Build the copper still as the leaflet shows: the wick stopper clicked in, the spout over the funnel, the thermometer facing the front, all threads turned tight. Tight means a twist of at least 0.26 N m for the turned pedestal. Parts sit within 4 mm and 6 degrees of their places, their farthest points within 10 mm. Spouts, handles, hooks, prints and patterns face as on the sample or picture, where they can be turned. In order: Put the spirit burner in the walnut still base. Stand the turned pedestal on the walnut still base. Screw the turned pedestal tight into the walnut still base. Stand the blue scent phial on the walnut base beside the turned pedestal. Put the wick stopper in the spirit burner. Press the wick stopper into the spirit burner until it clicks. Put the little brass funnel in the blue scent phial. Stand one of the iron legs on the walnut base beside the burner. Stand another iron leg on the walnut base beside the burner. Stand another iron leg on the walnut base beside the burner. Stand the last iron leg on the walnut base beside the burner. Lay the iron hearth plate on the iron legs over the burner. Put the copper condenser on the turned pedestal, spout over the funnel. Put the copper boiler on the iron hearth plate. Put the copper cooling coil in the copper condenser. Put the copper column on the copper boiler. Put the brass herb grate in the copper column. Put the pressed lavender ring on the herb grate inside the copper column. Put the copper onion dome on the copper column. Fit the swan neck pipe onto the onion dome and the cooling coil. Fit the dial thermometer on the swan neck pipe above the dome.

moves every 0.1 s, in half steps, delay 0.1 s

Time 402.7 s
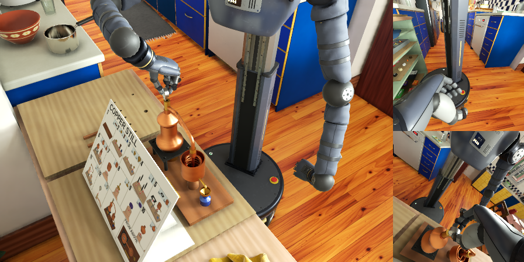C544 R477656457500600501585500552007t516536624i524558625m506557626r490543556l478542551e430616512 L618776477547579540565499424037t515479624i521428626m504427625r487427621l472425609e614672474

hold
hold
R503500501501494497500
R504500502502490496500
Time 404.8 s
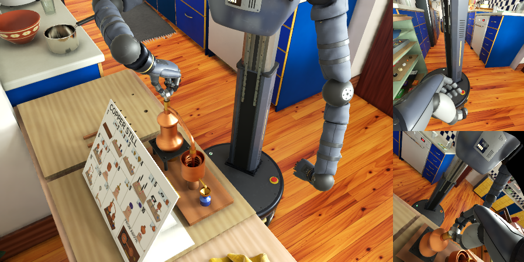C544 R478659458503600503581495559006t515536624i523557625m507556625r490543556l478542551e432617511 L618776478547579540565499424037t515479624i521428626m504427625r487427621l472425609e614672474

hold
R498514501501500502500t501524490i498489496m498488494
R498520501t502527488i498488495m498486493
Rt502527488
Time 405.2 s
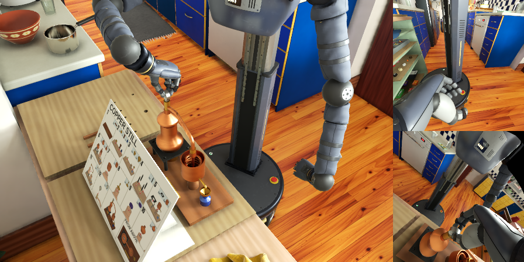C544 R478660458503600503581496559006t515536624i523557625m507556625r490543556l478542551e432617511 L618776478547579540565499424037t515479624i521428626m504427625r487427621l472425609e614672474

R497514499
hold
hold
R500508500
R500504500
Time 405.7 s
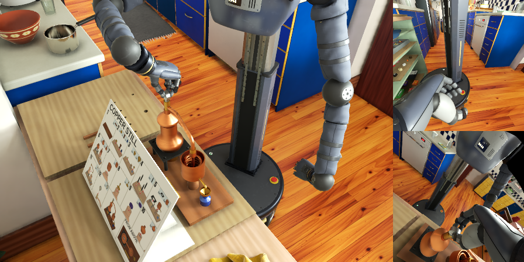C544 R478660458503600503581496559006t515536624i524558625m506556625r490543556l478542551e432617511 L618776478547579540565499424037t515479624i521428626m504427625r487427621l472425609e614672474

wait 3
R500504500t501514495i499494498m500493497
R500502500t500501500i500500501m500499500
Rt500499500i500502500m500501500
R500502500t500498500i500503500m500503500
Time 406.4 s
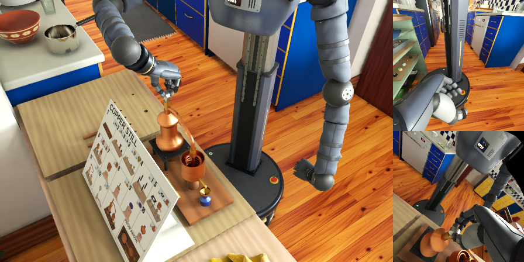C544 R478660458503600503581496559008t515535624i524559626m506557626r490543556l478542551e432617511 L618776478547579540565499424037t515479624i521428626m504427625r487427621l472425609e614672474

R502500499t500497499i500504499m500504499
R502496499t500492500i500508500m500509500r500499502l500499501
R500478500t500484500i500516500m500516500r500496503l501498505
R502458503t500483500i500516500m500517500r500498506l500499504
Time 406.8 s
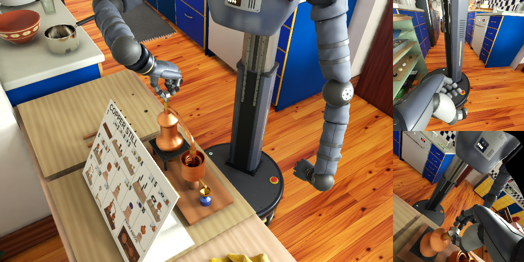C544 R478659458503600504581496559021t515529624i524565625m506565625r490542557l478541551e432617511 L618776477547579540565499424037t515479624i521428626m504427625r487427621l472425609e614672474

R512452516r500499504l501498504
R523456531i500504500r500500503l500499504
R533466543r500500502l501499504
R542476550r500500502e485494518
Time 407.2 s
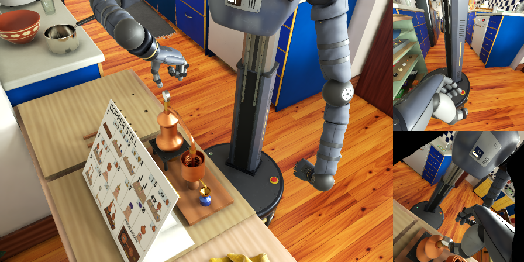C544 R481650462503600503581496559050t515514624i524579625m506579625r490540562l478539557e430614512 L618776477547579540565499424037t515479624i521428626m504427625r487427621l472425609e614672474

R539486546r500500502e487496517
R531492535r500500502l500500501
R519496519r500500502
Rr500500502
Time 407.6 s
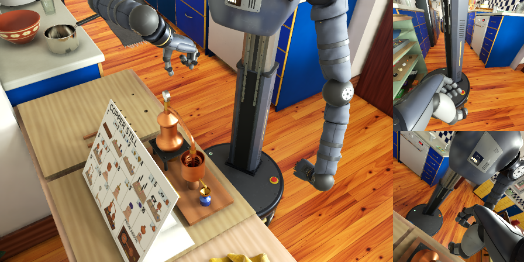C544 R489647471502600503581496559050t515514624i524579625m506579625r490540565l479539559e428614515 L618776478547579540565499424037t515479624i521428626m504427625r487427621l472425609e614672474

hold
hold
hold
hold
